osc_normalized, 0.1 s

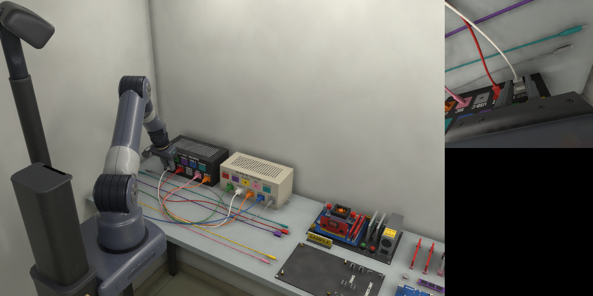R 581 237 847, 26 -1 -97, 1 100 -1, 27. Base. Camera -652 -841 1825, 74 47 -48, 54 -84 -1

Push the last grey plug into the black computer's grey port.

[-0.003, 0.003, 0.020, 0.000, 0.000, 0.000, 0.39, 0.000, 0.000, 0.000]
